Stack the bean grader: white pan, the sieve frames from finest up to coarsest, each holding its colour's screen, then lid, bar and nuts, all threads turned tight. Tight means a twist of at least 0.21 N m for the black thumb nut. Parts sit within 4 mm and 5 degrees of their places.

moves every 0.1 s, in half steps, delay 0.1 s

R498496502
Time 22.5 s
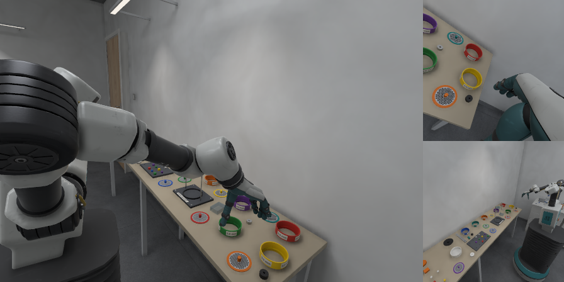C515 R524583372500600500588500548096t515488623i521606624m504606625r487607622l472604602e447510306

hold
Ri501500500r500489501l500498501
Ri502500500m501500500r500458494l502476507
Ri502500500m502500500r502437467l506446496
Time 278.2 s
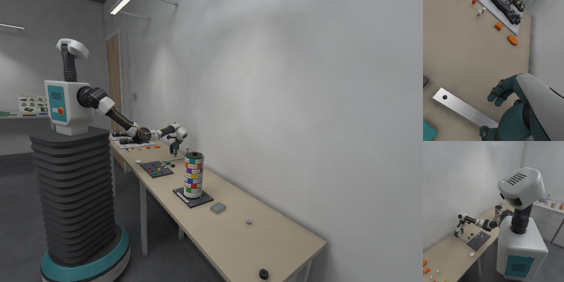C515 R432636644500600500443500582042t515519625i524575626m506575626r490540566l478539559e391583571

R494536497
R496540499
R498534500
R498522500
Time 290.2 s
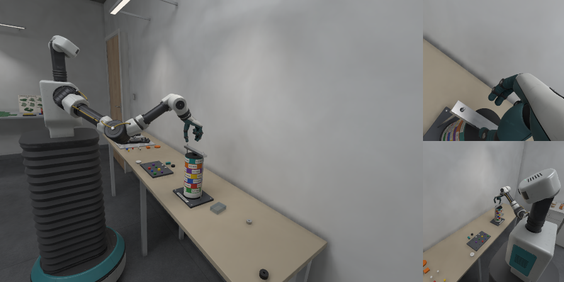C515 R476568519499600502577499563047t515516624i523578625m506577625r490541561l478540556e390558490

R441508599500482500500t500501500r500501503l500500502
R445526599500482500500r500500502
R452542596500480500500l500500501
R458552591500480500500r500499501l501500501
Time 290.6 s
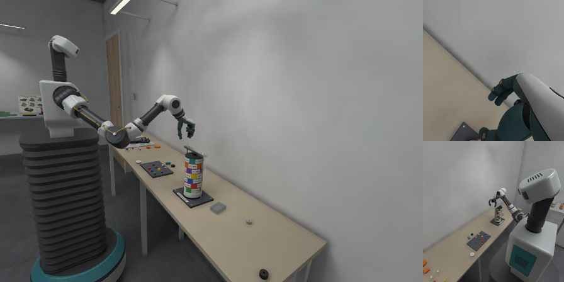C515 R464572540500600501568499573046t515516624i524578625m506577625r490541564l478539558e388566495

R461558587500482500500r500499501
R463562586500482500500
R463566586500482500500r500500501
R466566584500482500500r500500501
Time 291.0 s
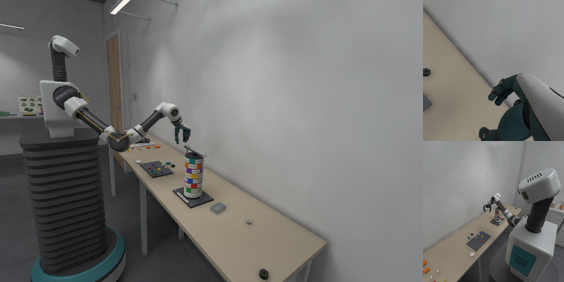C515 R456587560499600501556499583046t515516624i524578625m506577625r490540565l479539559e382579512

R466566584500482500500
R466564584500482498500
R463566586500482498500
R463566586498482500500
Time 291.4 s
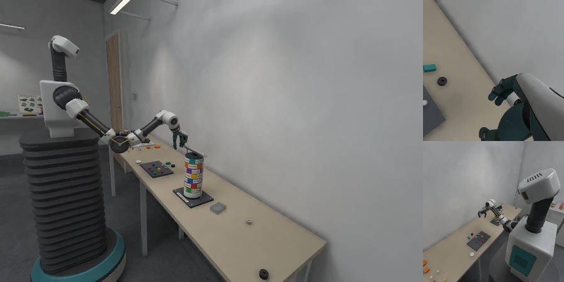C515 R450601578500600501545499589046t515516624i524578625m506577625r490540566l479539559e374585526

R463564586498484500500
R463564588500484498500
R464564584500482498500
R466568582500482500500
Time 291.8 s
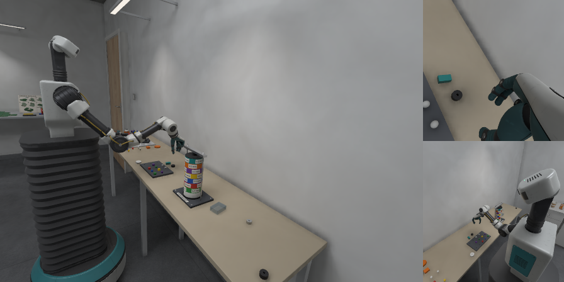C515 R443614594500600500536500593046t515516624i524578625m506577625r490540566l479539559e369587537

R468572578500484500500
R472576569500486498500
R479568545500490498500
R486552524
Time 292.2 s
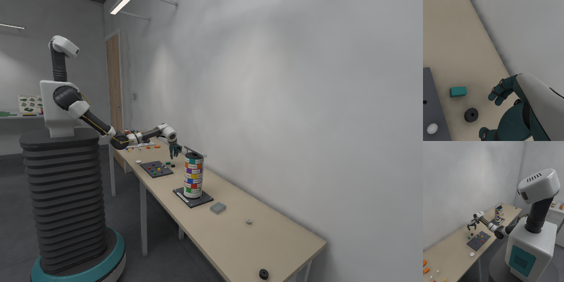C515 R437631610500600500524501597046t515516624i524578625m506577625r490540566l479539559e364586549

R493528509
R495508503
hold
hold
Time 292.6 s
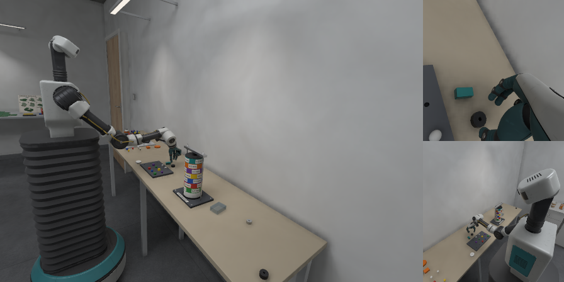C515 R437635611500600500524500597046t515516624i524578625m506577625r490540566l479539559e363586550

hold
hold
R500496500
hold
hold
R498496500
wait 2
R496510497t500503500i500498500m500499500
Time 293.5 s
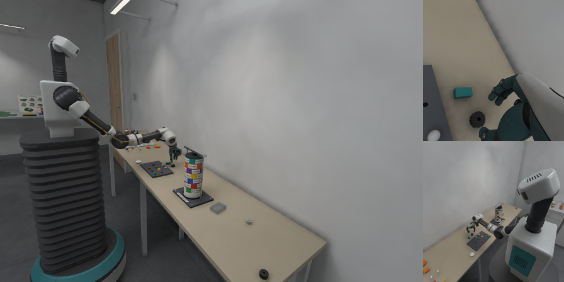C515 R437635611500600500524500597046t515516624i524578625m506577625r490540566l479539559e364585550

R496522497t500507499i500496499m500497499r500500498l500501499
R496538497t500502500i500499500m500499500r500499500l500501500
R498540500t500498500r500500501l500500501
R498534500r500500501
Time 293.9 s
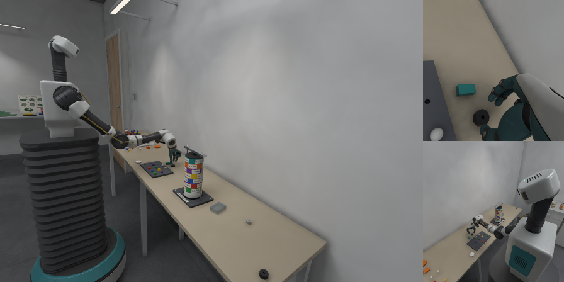C515 R437640610500600500524500597039t515521624i524575625m506575625r490540565l479539559e364586550

R498522502
R496510499
hold
hold
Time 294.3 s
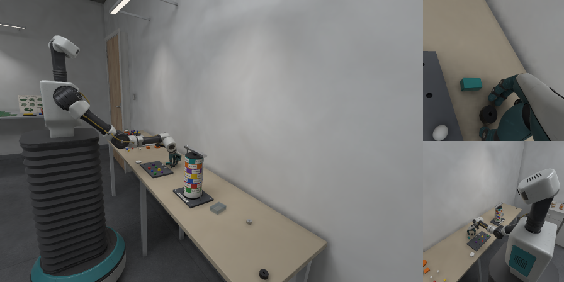C515 R437646610500600500524500597044t515517624i524576625m506576625r490540566l479539560e364585550

hold
R498496502
hold
hold
Rt500512500i500488500m500489500
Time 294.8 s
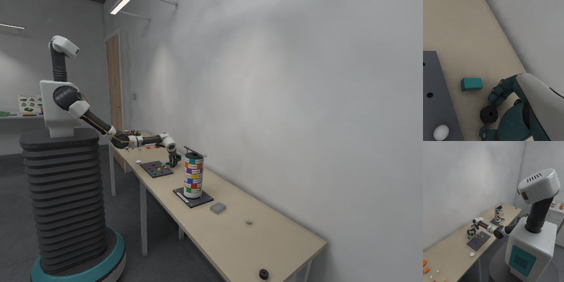C515 R437646610500600500524500597044t515517624i524576625m506576625r490540566l479539560e364585550

Rm500488500
Rt500511500i500488500m500488500
Rt500503500m500495500
Rt501504499i500498499m500499499l500500499
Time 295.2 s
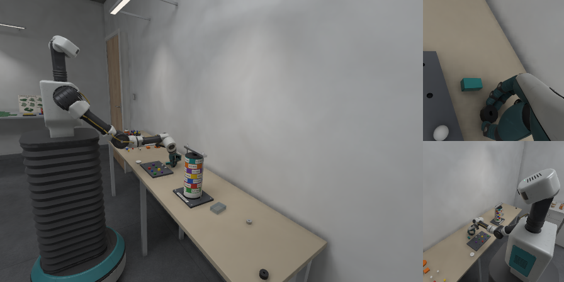C515 R437646610500600500524500597025t515526624i524566626m506565626r490540566l479539560e364585550

Rt502515496i499494498m500495497r500500497l500500498
Rt502524492i498490496m499491495l501500497
Rt502524491i498488496m499489495r500500497
Rt502524492i498486496m499487496r500500497l501501497
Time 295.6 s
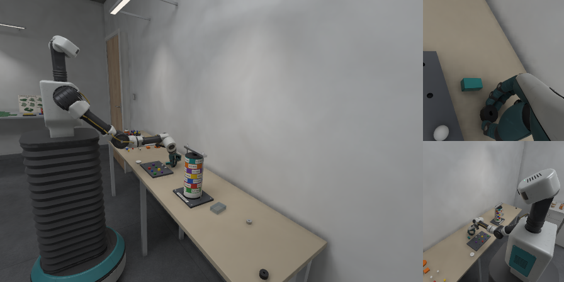C515 R437646610500600500524500597022t515528624i524565625m506565625r490540564l479539558e364585550

R498494500m500488496r500500497
R498480500r500500497l500500498
R498460500i498487496r500500497l500500498
R499438496
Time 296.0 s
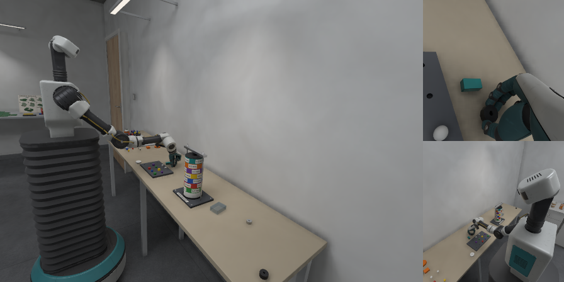C515 R437645610500600500524500597021t515528624i524564626m506564625r490540561l479540555e364585550

R501420490t502522493i498489496m500489495r500501497l500501498
R510410471t502521493l500501498
R518412448m500490496
R526416429m499490496r499501499l500501499
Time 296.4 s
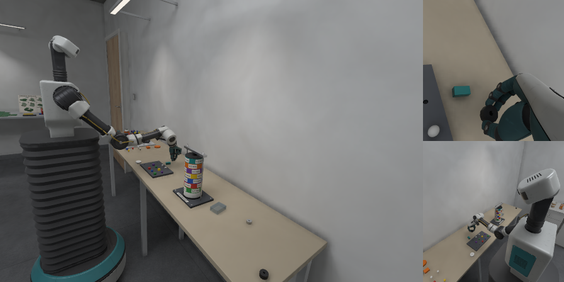C515 R438630608500600500524500597021t515528624i524564625m507564625r491541558l479541552e364586548

R530422419l500501499
R530426416
R530428416t502522493m500489496r500502499
R530428417
